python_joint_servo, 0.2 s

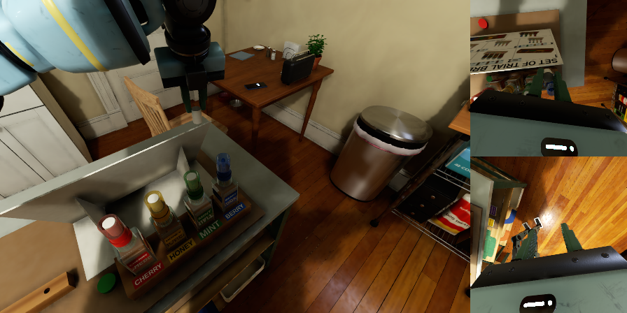R joints 128 84 -84 116 -77 110 -136, 360 -442 321, 0 0 -100, -17 -98 0, 49. L joints 125 18 -84 84 88 -101 84, 552 79 348, 24 9 -97, 34 -94 -1, 21. Torso joints 456. Base. Head -1 45. Camera 165 -1 574, 71 -1 -71, -2 -100 0
right.servo_j([2.242, 1.462, -1.471, 2.022, -1.351, 1.927, -2.366])
right.gripper.move(0.049)
left.servo_j([2.188, 0.313, -1.470, 1.459, 1.531, -1.761, 1.472])
left.gripper.move(0.021)
torso.move(0.456)
base.move(0.000, 0.000, 0.000)
head.move(-0.017, 0.786)

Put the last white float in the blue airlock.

right.servo_j([2.239, 1.462, -1.474, 2.022, -1.352, 1.924, -2.366])
left.servo_j([2.225, 0.242, -1.528, 1.534, 1.597, -1.755, 1.762])
left.gripper.move(0.015)
torso.move(0.457)
